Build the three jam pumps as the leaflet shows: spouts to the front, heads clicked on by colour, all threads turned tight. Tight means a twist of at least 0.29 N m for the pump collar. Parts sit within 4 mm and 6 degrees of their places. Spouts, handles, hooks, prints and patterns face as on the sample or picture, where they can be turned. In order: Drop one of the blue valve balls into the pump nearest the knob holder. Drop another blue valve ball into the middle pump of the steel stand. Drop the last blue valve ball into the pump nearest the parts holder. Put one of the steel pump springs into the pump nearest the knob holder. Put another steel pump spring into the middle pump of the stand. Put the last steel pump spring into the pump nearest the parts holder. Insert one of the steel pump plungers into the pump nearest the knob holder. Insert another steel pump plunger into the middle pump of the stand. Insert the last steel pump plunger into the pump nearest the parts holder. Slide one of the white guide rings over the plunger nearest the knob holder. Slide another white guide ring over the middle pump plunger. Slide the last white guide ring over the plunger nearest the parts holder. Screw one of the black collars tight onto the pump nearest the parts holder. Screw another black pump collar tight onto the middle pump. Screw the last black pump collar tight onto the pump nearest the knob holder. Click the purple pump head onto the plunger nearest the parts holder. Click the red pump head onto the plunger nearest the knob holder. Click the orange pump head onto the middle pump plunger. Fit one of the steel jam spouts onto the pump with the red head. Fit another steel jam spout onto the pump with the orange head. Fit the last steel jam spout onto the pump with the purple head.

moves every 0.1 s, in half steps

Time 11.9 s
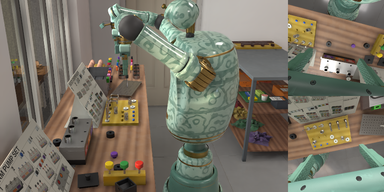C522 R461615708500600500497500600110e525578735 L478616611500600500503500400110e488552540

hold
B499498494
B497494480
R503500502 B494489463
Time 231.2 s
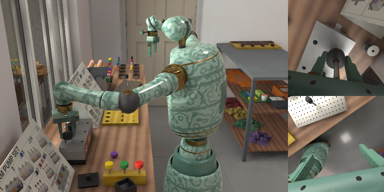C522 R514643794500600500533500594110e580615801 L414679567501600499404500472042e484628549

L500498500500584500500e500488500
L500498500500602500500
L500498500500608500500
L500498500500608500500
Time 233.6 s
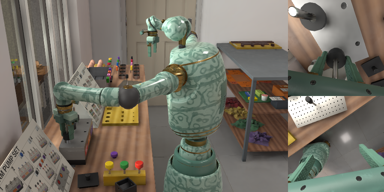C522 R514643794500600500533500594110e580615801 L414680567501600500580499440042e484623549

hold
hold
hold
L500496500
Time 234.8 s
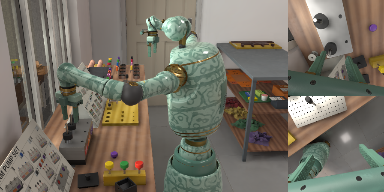C522 R514643795500600500533500594110e580615801 L421659568500600500589500455048e488618546

L566508505498476499500
L578530506501470498500
L581548505501468498500
L579560504501466498500
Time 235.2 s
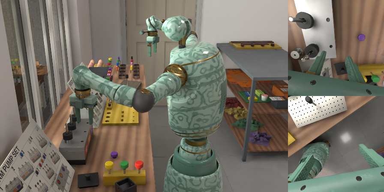C522 R514643794500600500533500594110e580615801 L437664569500600499597500475048e500623539

L574568505501466498500
L569572504501466498500
L568572503501466498500
Re499500502 L565574503500466500500e558528489
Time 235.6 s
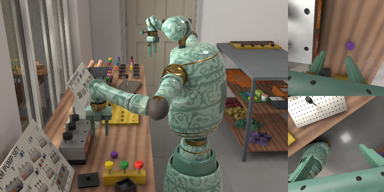C522 R514643794500600500533500594110e580615801 L452680570501600499600499501048e514629534

L559574504500468500500e553530492
L554570505500470500500e546524495
L540552503500478500500
L524532501500486500500
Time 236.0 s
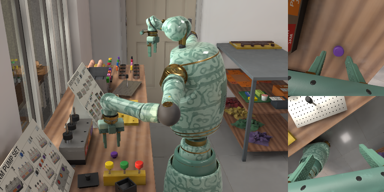C522 R514643794500600500533500594110e580616801 L463694571501600499598500522048e524634532

L512514501501492498500
L503504500
hold
hold
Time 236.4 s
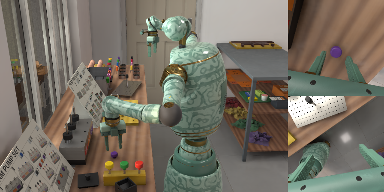C522 R514643794500600500533500594110e580616801 L465697571501600500596499526048e525634532

L502508501
L502520501
L500530500
L501536498
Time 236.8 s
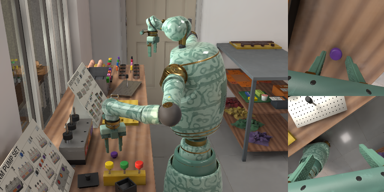C522 R514643794500600500533500594110e580616801 L465701571501600500596499526048e524634532

L501532498
L500522500
L500512500
hold
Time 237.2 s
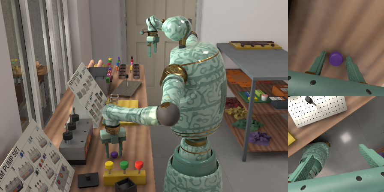C522 R514643794500600500533500594110e580616801 L465706571501600500596499526048e523634533

hold
L502498501502500501460
L502498501502500501460
L500498500500500500460
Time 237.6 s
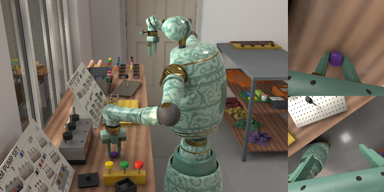C522 R514643794500600500533500594110e580616801 L466706571501600500596499526033e524634532

L500498500500500500490
L500500500500500500490
L500500500500500500490
hold
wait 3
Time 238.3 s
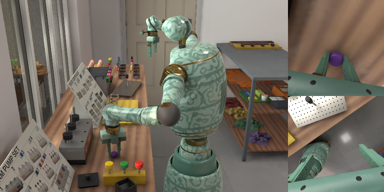C522 R514643794500600500533500594110e580616801 L465706571501600500596499526031e523634533

L500484500500494500500
L500468500500488500500
L498458503500478500500
L492452507500468500500
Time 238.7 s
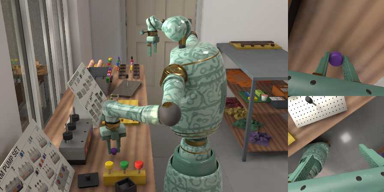C522 R514643794500600500533500594110e580616801 L465700571501600500593499536031e524634532

L487450510500464500500
L482450514498464499500e479498502
L478452516498464499500e470498503
L476456519500464500500
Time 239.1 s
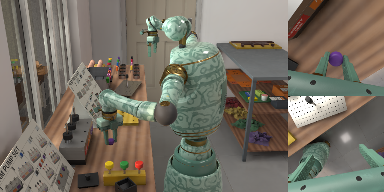C522 R514643794500600500533500594110e580615801 L461689574501600500580499560031e520633533

L473458523500464500500
L473458523500464500500
L472460524500464500500
L469464525500464500500
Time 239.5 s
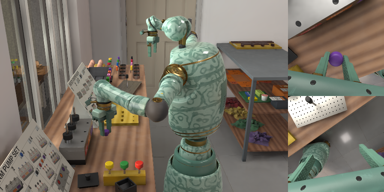C522 R514643794500600500533499594110e580616801 L455680579501600500560500580031e511629535

L468466526500464500500
L468466526500464500500
L468466526499464502500
L467468528500464503500
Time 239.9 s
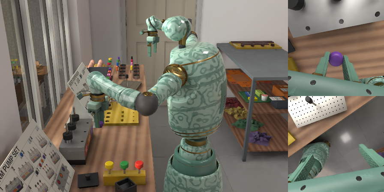C522 R514643794500600500533499594110e580616801 L447673585501600499535500594031e501625538

L466470529502464501500
L464470528500464500500
L466472529500464500500
L466472529500464500500e461472526
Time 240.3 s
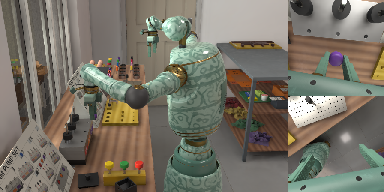C522 R514643794500600500533499594110e580616801 L440667591501600500511500599031e492620543

L464472528500466500500e464472528
L463474530500466503500e466476529
L463476530500464503500e466480532
L465474531500464500500e465478534
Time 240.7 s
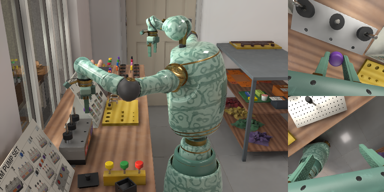C522 R514643794500600500533499594110e580615801 L431661598500600500480500598031e484614550

L465476531500464500500
L463476530500464500500
L463478530500464500500
L462478531500464503500
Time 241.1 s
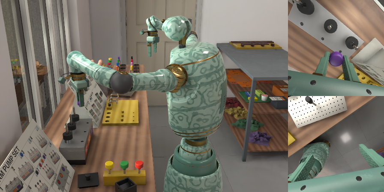C522 R514643794500600500533499594110e580615801 L423656605501600499453501588031e476610558

L462478531500464503500
L465480531500466500500
L470482527500470500500
L474486521499476502500
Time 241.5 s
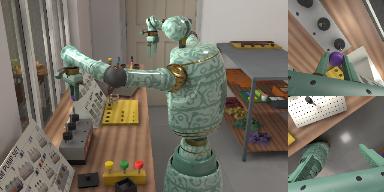C522 R514643795500600500533499594110e580615801 L414651612501600499432501573031e470607567

L487492510500486500500
hold
hold
hold
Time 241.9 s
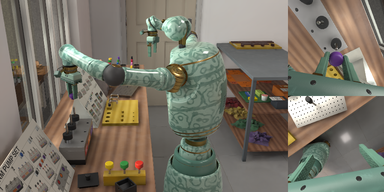C522 R514643794500600500533499594110e580615801 L413651613501600499427501569031e468606569

L500498500
L500504500
L500514500
L501526498
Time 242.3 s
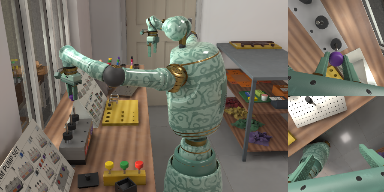C522 R514643794500600500533500594110e580615801 L413653613501600499427501569031e468607569

L501538498
L500540500
L500528500
L501516498500508503500
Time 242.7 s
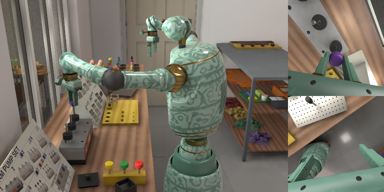C522 R514643794500600500533500594110e580615801 L412660613501600499428501569031e468611568

L501510498499524502500
L500506500500534500500
L500504500500536500500
L500506500500536500500
